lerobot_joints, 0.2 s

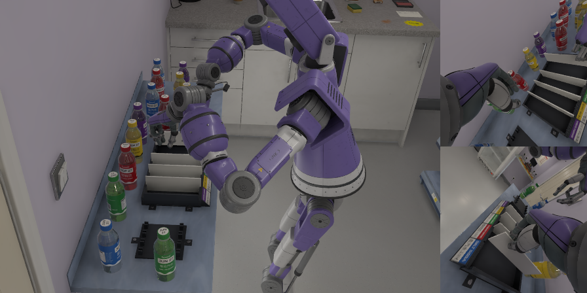R joints 101 43 -108 111 104 -33 -51, 402 -20 117, 26 12 -96, -21 98 6, 0, tips 15 40 125, 23 55 125, 7 54 126, -10 42 56. L joints 53 59 -22 123 68 -90 24, 421 239 244, 0 0 -100, -94 35 0, 17, tips 15 -31 124, 24 -63 125, 7 -63 125, -10 -40 66. Torso joints 533. Base. Camera 0 1376 1082, 18 -80 -58, -97 -23 3
{"right_j1.pos": 100.9, "right_j2.pos": 43.3, "right_j3.pos": -108.4, "right_j4.pos": 110.9, "right_j5.pos": 104.1, "right_j6.pos": -32.7, "right_j7.pos": -51.1, "right_grip.pos": 0, "right_thumb_x.pos": 15.2, "right_thumb_y.pos": 40.2, "right_thumb_z.pos": 124.5, "right_index_x.pos": 23.2, "right_index_y.pos": 54.8, "right_index_z.pos": 125.4, "right_middle_x.pos": 6.9, "right_middle_y.pos": 54.2, "right_middle_z.pos": 125.9, "right_ring_x.pos": -10.0, "right_ring_y.pos": 42.3, "right_ring_z.pos": 56.1, "left_j1.pos": 52.9, "left_j2.pos": 58.9, "left_j3.pos": -21.7, "left_j4.pos": 123.4, "left_j5.pos": 67.6, "left_j6.pos": -90.0, "left_j7.pos": 23.7, "left_grip.pos": 18, "left_thumb_x.pos": 15.2, "left_thumb_y.pos": -30.7, "left_thumb_z.pos": 124.1, "left_index_x.pos": 23.6, "left_index_y.pos": -63.1, "left_index_z.pos": 125.4, "left_middle_x.pos": 6.8, "left_middle_y.pos": -62.8, "left_middle_z.pos": 125.1, "left_ring_x.pos": -9.8, "left_ring_y.pos": -39.8, "left_ring_z.pos": 66.4, "t1.pos": 533.0, "forward.pos": 0.0, "left.pos": 0.0, "turn_left.pos": 0.0}

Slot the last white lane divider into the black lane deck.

{"right_j1.pos": 96.6, "right_j2.pos": 44.9, "right_j3.pos": -104.6, "right_j4.pos": 109.2, "right_j5.pos": 110.1, "right_j6.pos": -33.8, "right_j7.pos": -62.2, "right_grip.pos": 0, "right_thumb_x.pos": 16.5, "right_thumb_y.pos": 54.0, "right_thumb_z.pos": 119.5, "right_index_x.pos": 22.0, "right_index_y.pos": 48.8, "right_index_z.pos": 122.9, "right_middle_x.pos": 5.7, "right_middle_y.pos": 46.3, "right_middle_z.pos": 122.1, "right_ring_x.pos": -10.0, "right_ring_y.pos": 42.3, "right_ring_z.pos": 56.0, "left_j1.pos": 52.9, "left_j2.pos": 58.9, "left_j3.pos": -21.8, "left_j4.pos": 123.4, "left_j5.pos": 67.5, "left_j6.pos": -90.0, "left_j7.pos": 23.7, "left_grip.pos": 18, "left_thumb_x.pos": 15.2, "left_thumb_y.pos": -31.0, "left_thumb_z.pos": 124.1, "left_index_x.pos": 23.6, "left_index_y.pos": -63.2, "left_index_z.pos": 125.4, "left_middle_x.pos": 6.9, "left_middle_y.pos": -62.8, "left_middle_z.pos": 125.0, "left_ring_x.pos": -9.8, "left_ring_y.pos": -39.7, "left_ring_z.pos": 66.4, "t1.pos": 533.0, "forward.pos": -0.1, "left.pos": 0.0, "turn_left.pos": 0.0}
